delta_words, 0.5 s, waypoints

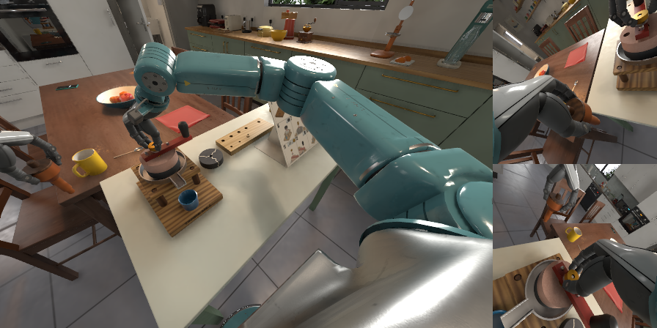R -265 291 361, 1 100 0, -93 1 37, 23, tips 15 28 124, 21 65 125, 4 68 125. L -502 300 277, 0 100 0, 2 0 -100, 46, tips 16 -14 125, 21 -74 125, 4 -75 125. Base. Camera 493, 0 71 70, 100 0 0

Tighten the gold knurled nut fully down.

R left 2 away 1 cw 34 close 18t502521493i500487496m500491497 L right 0 close 15t502472494i499517496m500510498
